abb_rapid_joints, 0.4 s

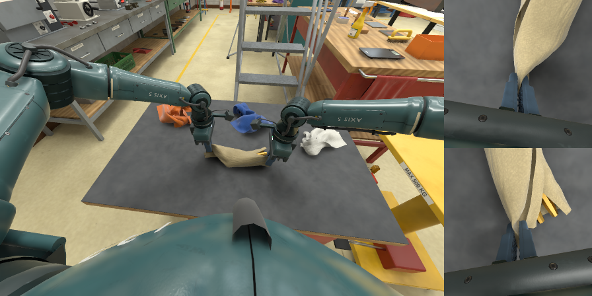R joints 91 32 -111 95 -87 64 -27, 467 -109 845, 0 11 -99, 100 -1 0, 6. L joints 96 26 -118 86 -80 60 -34, 502 107 844, 1 -10 -100, -100 0 -1, 4. Torso joints 381. Base. Head 7 49. Camera 107 10 1305, 65 8 -75, 13 -99 0
T_ROB_R: MoveAbsJ [91.4,31.6,-110.8,95.2,-87.5,64.1,-27.0], vmax, fine, tool0;
T_ROB_R: g_MoveTo 6.1;
T_ROB_L: MoveAbsJ [95.5,25.7,-117.6,86.0,-79.7,60.4,-33.9], vmax, fine, tool0;
T_ROB_L: g_MoveTo 3.9;
Set_torso [380.6];
Set_base [0.0,0.0,0.0];
Set_head [7.2,48.9];

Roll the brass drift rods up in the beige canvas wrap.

T_ROB_R: MoveAbsJ [89.8,31.3,-111.5,95.0,-89.0,62.6,-26.5], vmax, fine, tool0;
T_ROB_R: g_MoveTo 4.0;
T_ROB_L: MoveAbsJ [93.0,24.2,-117.6,81.7,-79.8,59.5,-36.2], vmax, fine, tool0;
T_ROB_L: g_MoveTo 0.0;
Set_base [-0.2,0.0,0.0];
